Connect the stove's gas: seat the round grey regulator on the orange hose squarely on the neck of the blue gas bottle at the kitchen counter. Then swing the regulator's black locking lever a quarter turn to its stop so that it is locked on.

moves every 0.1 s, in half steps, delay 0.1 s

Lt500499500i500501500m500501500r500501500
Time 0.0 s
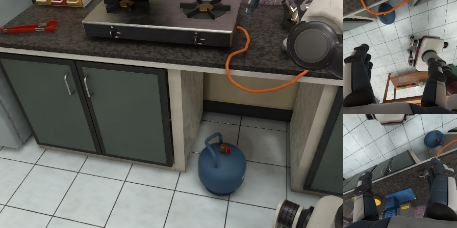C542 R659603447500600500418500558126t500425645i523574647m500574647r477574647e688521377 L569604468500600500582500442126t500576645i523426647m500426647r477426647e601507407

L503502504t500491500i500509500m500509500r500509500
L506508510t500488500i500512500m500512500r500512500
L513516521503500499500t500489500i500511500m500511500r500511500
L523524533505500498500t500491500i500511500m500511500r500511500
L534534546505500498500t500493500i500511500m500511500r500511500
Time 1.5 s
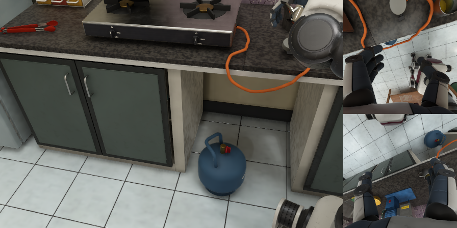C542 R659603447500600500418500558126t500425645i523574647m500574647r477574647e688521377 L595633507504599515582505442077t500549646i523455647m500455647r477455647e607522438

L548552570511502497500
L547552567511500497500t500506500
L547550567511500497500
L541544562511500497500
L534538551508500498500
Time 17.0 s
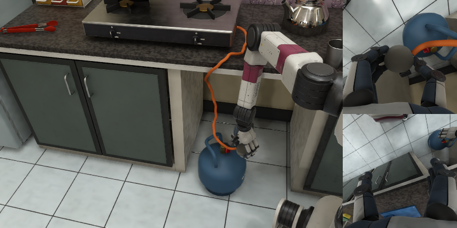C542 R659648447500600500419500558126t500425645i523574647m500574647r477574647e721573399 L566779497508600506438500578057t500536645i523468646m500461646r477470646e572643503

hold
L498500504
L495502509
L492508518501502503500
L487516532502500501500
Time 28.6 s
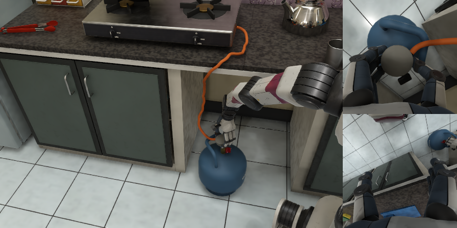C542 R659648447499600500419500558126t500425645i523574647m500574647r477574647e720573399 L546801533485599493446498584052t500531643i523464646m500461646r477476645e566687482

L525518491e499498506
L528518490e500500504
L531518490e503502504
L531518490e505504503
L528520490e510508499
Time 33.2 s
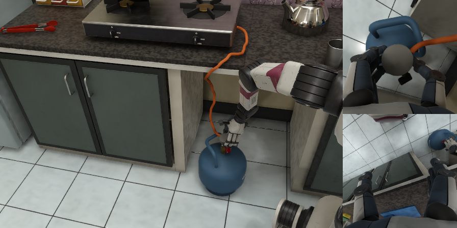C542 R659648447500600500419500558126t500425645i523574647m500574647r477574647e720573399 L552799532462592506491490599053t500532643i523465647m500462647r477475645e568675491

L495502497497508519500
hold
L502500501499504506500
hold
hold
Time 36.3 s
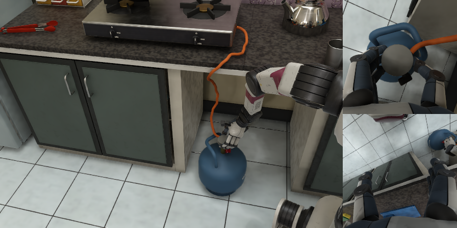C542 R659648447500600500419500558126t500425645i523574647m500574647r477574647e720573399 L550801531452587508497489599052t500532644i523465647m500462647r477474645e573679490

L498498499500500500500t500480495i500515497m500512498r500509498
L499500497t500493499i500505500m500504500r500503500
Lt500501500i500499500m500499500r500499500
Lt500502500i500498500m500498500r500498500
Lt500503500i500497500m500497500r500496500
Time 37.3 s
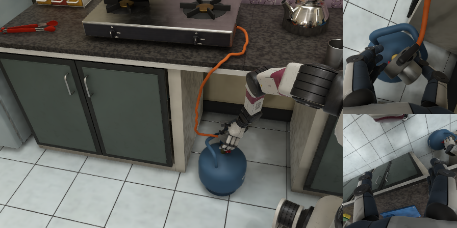C542 R659648447500600500419500558126t500425645i523574647m500574647r477574647e720573399 L549801531452587508497489599075t500543644i523455647m500451647r477459646e573680490

Lm500504500
hold
hold
hold
hold
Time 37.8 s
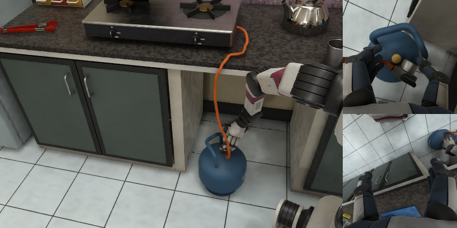C542 R659648447500600500419500558126t500425645i523574647m500574647r477574647e720573399 L549801531452587508497489599078t500548645i523453647m500452646r477454647e574680490

hold
L502498501
hold
hold
hold
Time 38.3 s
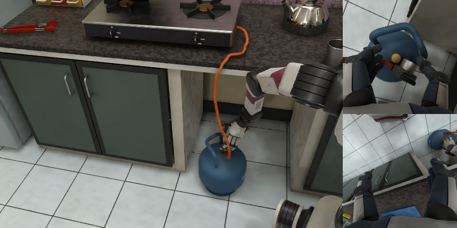C542 R659648447500600500419500558126t500425645i523574647m500574647r477574647e720573399 L550801531452587508497489599078t500548645i523453647m500452646r477454647e574679490

L503494499504502502500
L505490498507506504500
L509484500513508505500
L511482497516508504500
L515476497523506504500
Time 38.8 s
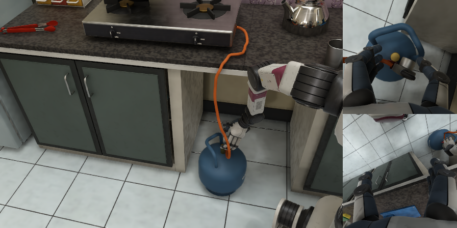C542 R659648447500600500419500558126t500425645i523574647m500574647r477574647e720573399 L551798531450585516501482598078t500548645i523453647m500452646r477454647e575676492

L516474495529502502500
L521472495534500500500
L521472495538498498500e500482509
L521474495537492495500e493490505
L518478496533486493500
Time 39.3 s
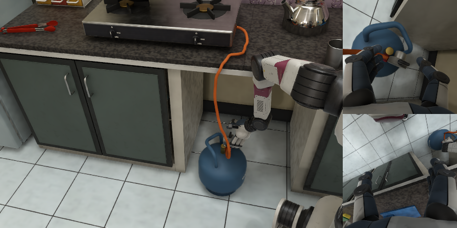C542 R659648447500600500419500558126t500425645i523574647m500574647r477574647e720573399 L556791530450577540502455589078t500548645i523453647m500453646r477454647e577668497

L515482497528482490500
L509484496525478488500
L506486497523474487500
L508488498523474487500
L508490498523474487500
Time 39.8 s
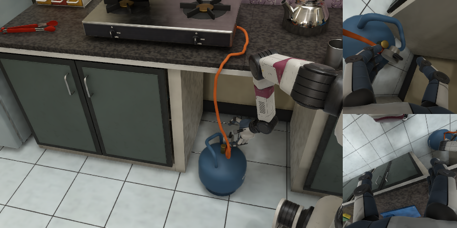C542 R659648447500600500419500558126t500425645i523574647m500574647r477574647e721573399 L560786530448570549478434572078t500548645i523453647m500453646r477454647e575667497

L506490497520476488500
L504492497514482492500
L503496499510488494500
L503498499
hold
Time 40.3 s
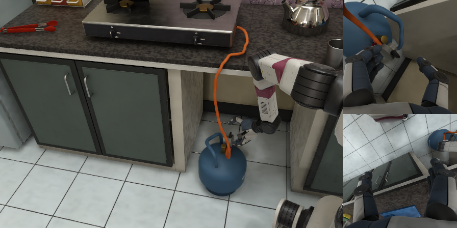C542 R659648447500600500419500558126t500425645i523574647m500574647r477574647e721573399 L561784529446568549464428559078t500548645i523453647m500453646r477454647e575667497

L500500500
hold
Le492502498
L506502501504496497500
L518506508511490492500
L540510515520482484500e507520492
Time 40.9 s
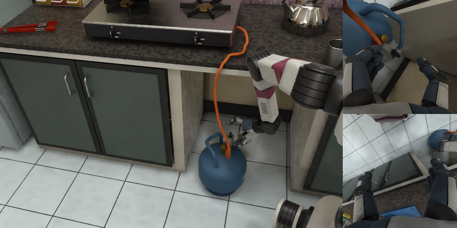C542 R659648447500600500419500558126t500425645i523574647m500574647r477574647e721573399 L562784529446568550461427557078t500548645i523453647m500453646r477454647e574667497

L556514519531472473500e508530486
L563516523539462467500e511540481
L565516522546452462500e513548475
L555516516553444458500e514552471
L543516510554438456500e512554466
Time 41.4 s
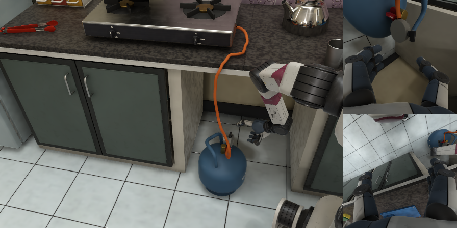C542 R659648447499600500419500558126t500425645i523574647m500574647r477574647e721573399 L578789535446564554426433505078t500548645i523453647m500452646r477454647e578679491

L522516501554434459500e510554462
L502516492552432464500e508552461
L485516482548434471500e504546463
L473514478542438477500e500538466
L469514474535448483500e500532470
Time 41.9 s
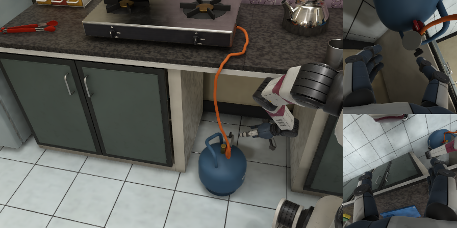C542 R659648447499600500419500558126t500425645i523574647m500574647r477574647e721573399 L578792533434560546427467440078t500548645i523453647m500453646r477454647e580690483

L471510477526462489500e499522477
L481506485516476495500e500514484
L491504491
L497502496503498499500
hold
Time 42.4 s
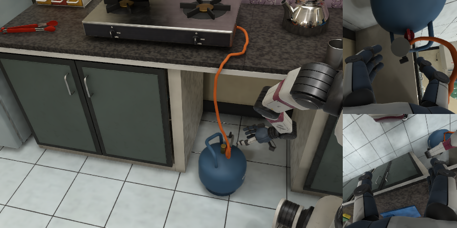C542 R659648447499600500419500558126t500425645i523574647m500574647r477574647e721573399 L573794528428557538444484419078t500548645i523453647m500452646r477454647e580696477

L500500500500500500500
hold
R500508500e503510506 L520510497498496495500e534480530
R501516503e512524516 L571528487497484476500e583462557
R504520502e515530518 L601542469494480469500e618458556
R500508500e510520510 L569536458492488482500e638460531
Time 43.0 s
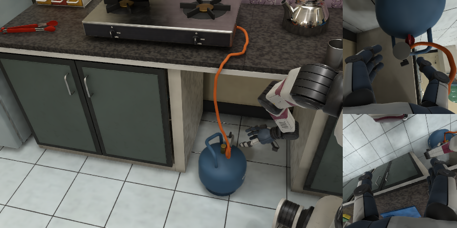C542 R659650447500600500419500558126t500425645i523574647m500574647r477574647e722575401 L580797527431563535446488416078t500548645i523453647m500453646r477454647e588692483

R497498496 L429484518502512522500e593472510
L386456554508518534500e538484502
L431470538506510519500e506496501
R502502501500500500500
L500500500
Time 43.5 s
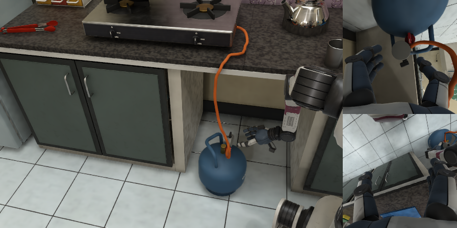C542 R659651447500600500419500558126t500425645i523574647m500574647r477574647e723577402 L573797529428557539444484419078t500548645i523453647m500453646r477454647e606687487

Le486504501
Le468506505
Le460506506
R500500500 Le460508503
Le459510500
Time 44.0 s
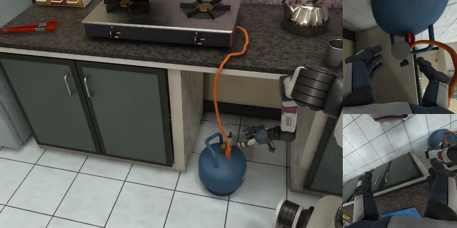C542 R659651447500600500419500558126t500425645i523574647m500574647r477574647e723577402 L573797529427557538444484418078t500548645i523453647m500453646r477454647e601687488

L500500500500502500500e459512496
Le461514492
Le464514491
Le465516490
Le467518486
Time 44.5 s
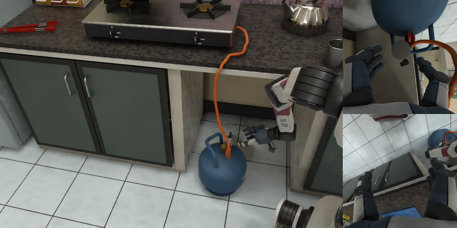C542 R659650447500600500419500558126t500425645i523574647m500574647r477574647e723577402 L573797528428557538444484419078t500548645i523453647m500453646r477454647e590691486

Le467518484
Le471520482
Le474520481
Le475522479
Le481518480
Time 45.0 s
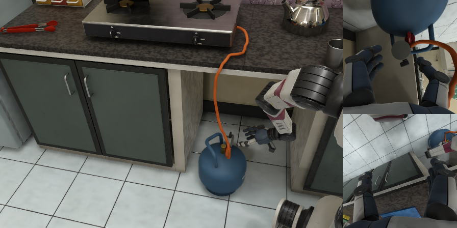C542 R659651447500600500419500558126t500425645i523574647m500574647r477574647e723577402 L573797529428557538444484419078t500548645i523453647m500453646r477454647e582695482

hold
hold
hold
L492506502
L484510507
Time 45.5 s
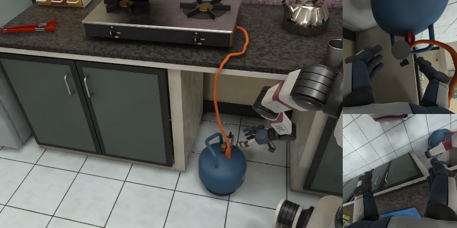C542 R659651447500600500419500558126t500425645i523574647m500574647r477574647e723577402 L573797529428557539444484419078t500548645i523453647m500453646r477454647e580698479

L473518512e510504499
L466524516498500499500e517506498
L468522517e519508494
L471516516e518508492
L474514513e519510490
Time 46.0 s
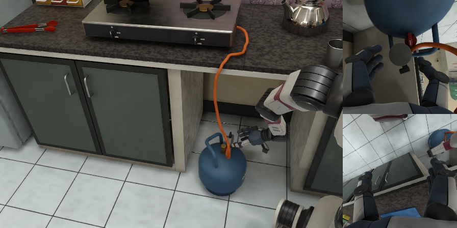C542 R659651447500600500419500558126t500425645i523574647m500574647r477574647e723578402 L566801532428558538444483419078t500548645i523453647m500453646r477454647e583699478

L476512514e518512485
L481512510
L483508506
L491506504
hold
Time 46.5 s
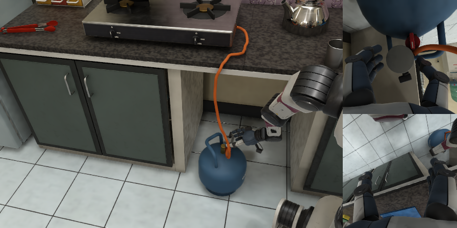C542 R659651447500600500419500558126t500425645i523574647m500574647r477574647e723577402 L560805535428558538444483419078t500548645i523453647m500453646r477454647e588703474

L500500500
hold
hold
L498500499500502500500t500496500i500503500m500504500r500504500
L497500496498504499500t500495500i500504500m500505500r500505500
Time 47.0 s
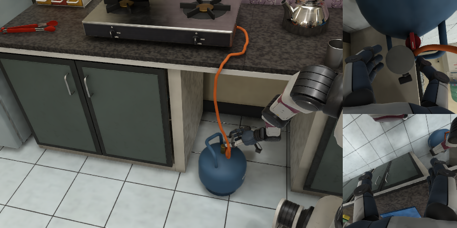C542 R659651447500600500419500558126t500425645i523574647m500574647r477574647e723577402 L559805535428558538444484419078t500548645i523453647m500453646r477454647e588703474

L499500497500504500500i500504500m500505500
Li500504500m500505500r500505500
Lt500496500i500504500m500505500r500505500
Lt500496500i500505500m500505500r500505500
Lt500495500i500505500m500505500r500505500
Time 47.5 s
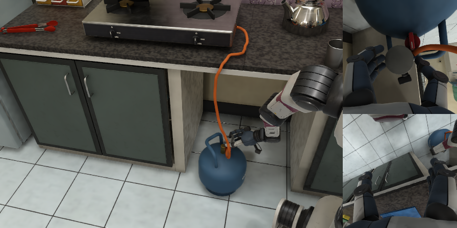C542 R659651447500600500419500558126t500425645i523574647m500574647r477574647e723578402 L559805535429558540442483420067t500544645i523458647m500459646r477460647e586702475

Lt500495500i500505500m500505500r500505500
Lt500495500i500505500m500499500r500505500
Lt500501500i500505500m500499500r500505500
Lt500501500i500505500r500505500
Li500506500r500501500
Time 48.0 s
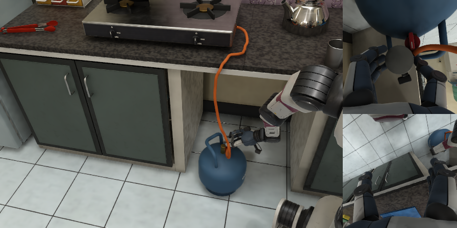C542 R659651447500600500419500558126t500425645i523574647m500574647r477574647e723577402 L559805535429558540442483420062t500540645i523465647m500460647r477467647e586702475

Li500506500
Li500506500
Li500506500
Lt500493499i500504499m500503500r500504499
Lt500481497i500509498m500509499r500510498
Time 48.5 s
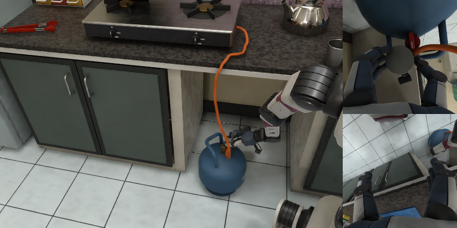C542 R659651447500600500419500558126t500425645i523574647m500574647r477574647e723578402 L559805535429558540442484420063t500541645i523471647m500460647r477467647e586702475

Lt500471493i500514496m500515498r500515497
Lt500470492i500514496m500516498r500516497
L499500502t500470491i500514496m500518497r500519496
Lm500519497
hold
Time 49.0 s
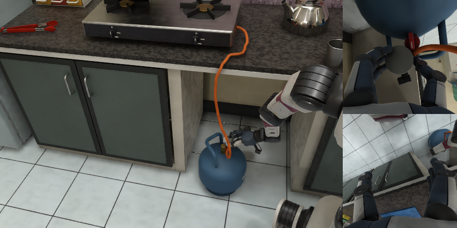C542 R659651447500600500419500558126t500425645i523574647m500574647r477574647e723578402 L559805535429558540442483420058t500537645i523475646m500462647r477468647e586702475

Lm500518497
L502492501497504501500
L504482497492508502500
L504468493484514505500e453446552
L505458491477518505500e452438554
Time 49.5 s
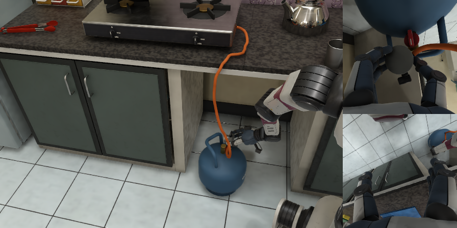C542 R659651447500600500419500558126t500425645i523574647m500574647r477574647e723577402 L560803534430559540439480423058t500537645i523475646m500462647r477469647e582699478

L500462491471518507500
L499472493467518507500
L498484495464516508500
L498490499464512508500
L496494498464512508500
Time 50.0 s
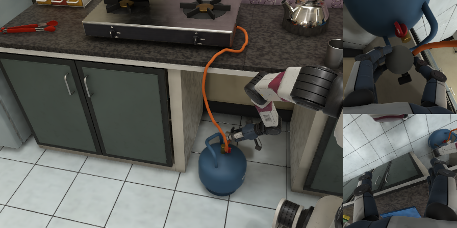C542 R659651447500600500419500558126t500425645i523574647m500574647r477574647e723577402 L561796532433566534430458443058t500537645i523475646m500462647r477469647e573687488

L496494498464512508500
L496494498461512508500
L498494499462512507500
L498494499464514508500
L497494496463514509500
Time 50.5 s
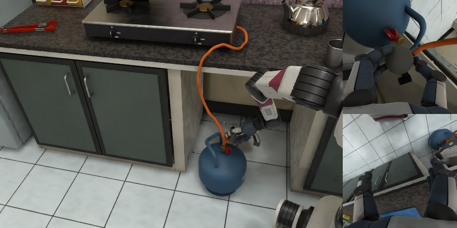C542 R659651447500600500419500558126t500425645i523574647m500574647r477574647e723577402 L560795531432571519427440467058t500537645i523475646m500462647r477469647e574684490

L499494497461514508500
L499494497462512507500e517514494
L498494499462514507500
L495496497461514508500
L496494498463516509500
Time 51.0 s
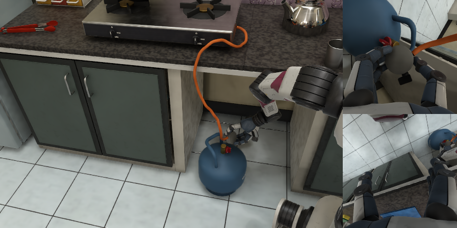C542 R659650447500600500419500558126t500425645i523574647m500574647r477574647e723577402 L559794531430571505429430497058t500537645i523475646m500462647r477469646e577686489

L497494496464518508500
L496494495463518505500
L494494494463520505500
L495496497465522506500
L495494497465522506500e538530477
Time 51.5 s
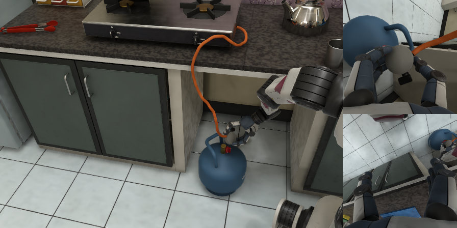C542 R659651447500600500419500558126t500425645i523574647m500574647r477574647e723577402 L557793530427568494433432529058t500537645i523475647m500462647r477469646e584690486

L493494496466522504500
L491494495467524502500
L493494496468526501500
L491494495466526500500
L489494494469526499500
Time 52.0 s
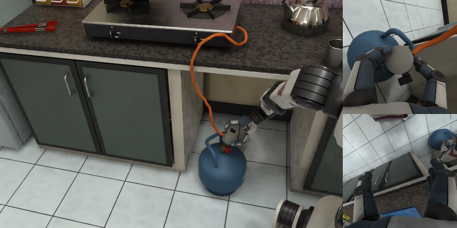C542 R659650447500600500419500558126t500425645i523574647m500574647r477574647e723577402 L556793529426567490442444559058t500537645i523475647m500462647r477469646e589695483

L489494494470528497500
L489492494471528495500
L492494493472528494500t500471491i500506498m500520495r500521496
L488502493474528493500t500482494i500510498m500513497r500514497
L489504496475526491500t500489498i500510499m500509499r500510499
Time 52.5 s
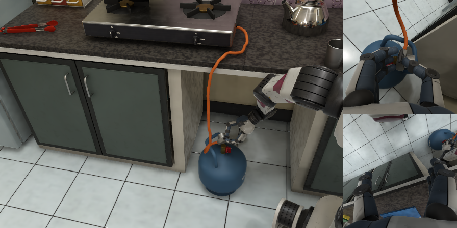C542 R659651447500600500419500558126t500425645i523574647m500574647r477574647e723577402 L553792528428569491457466584014t500511637i523488642m500480643r477486643e581689487

L490498497480522491500i500509499m500507500r500508499
L502498501505494503500t500493499i500510499m500505501r500507500
Lt500491497i500511498m500506500r500508499
Lt500488495i500510498m500507499r500510497
L500500500t500486494i500510497m500508498r500511496
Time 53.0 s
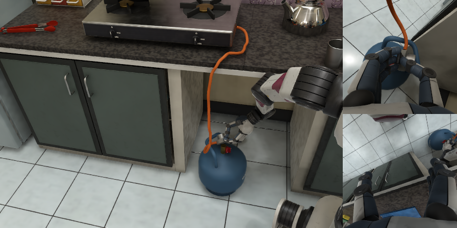C542 R659651447500600500419500558126t500425645i523574647m500574647r477574647e723578402 L553792528428569491461470587004t500509640i523494644m500487644r477491645e579688488

Lt500484492i500511496m500508497r500512495
L498500499503500499500m500509497r500513495
L498496495508502502500t500483491i500512495r500514494
L495490488513506505500
L494484478517506507500
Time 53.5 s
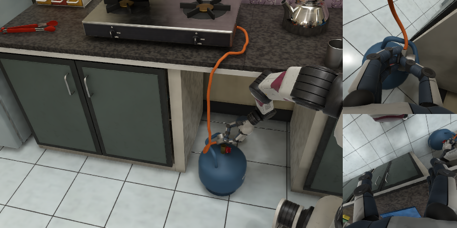C542 R659651447500600500419500558126t500425645i523574647m500574647r477574647e723577402 L552791526427568496463465586003t500508641i523494646m500488645r477491645e576685490

L490478472520504504500
L490474469524500502500
L486472467523494499500
L485468469522486494500t500481489i500513494r500515494e442462502
L484466471520482488500
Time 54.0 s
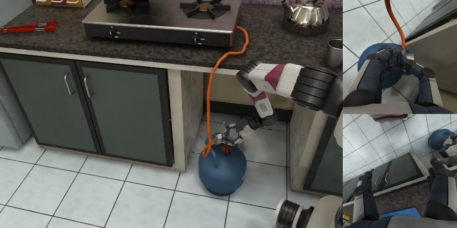C542 R659651447500600500419500558126t500425645i523574647m500574647r477574647e723577402 L550786519427568508462450578003t500509641i523494646m500489645r477491645e565676493

L484466471519480486500
L486466472518478485500
L485466473518478485500
L483468472518478485500
L483468472518478485500
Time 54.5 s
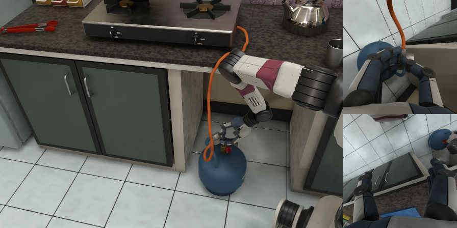C542 R659651447500600500419500558126t500425645i523574647m500574647r477574647e723577402 L546777512437577507441446559003t500509641i523495646m500489645r477491646e548664491

L485468473518480485500
L485468473518480485500
L487470474515480485500
L488476480512484491500
L493484487507490495500
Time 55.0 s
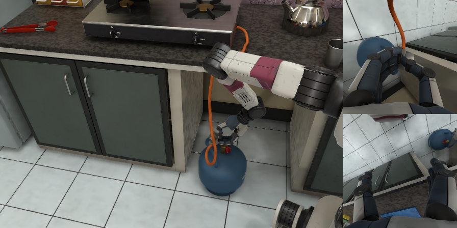C542 R659651447500600500419500558126t500425645i523574647m500574647r477574647e723577402 L542768504448585509423449537003t500509641i523495646m500489645r477491646e532652484

L497492494504496497500
hold
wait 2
L500500500501500503500t500480488i500512495m500507498r500516493
L500498500
L500492500501498498500
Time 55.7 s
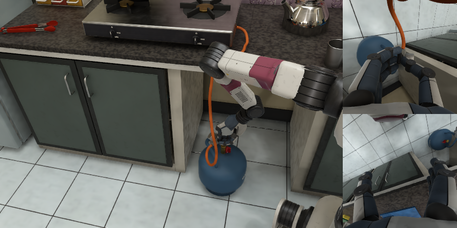C542 R659651447500600500419500558126t500425645i523574647m500574647r477574647e723577402 L542768504449585509421449535003t500509641i523495646m500489645r477491646e530651483

L503482499503494495500
L505468496503490490500
L508456493504486484500
L508448493504484480500
L509444491505482478500
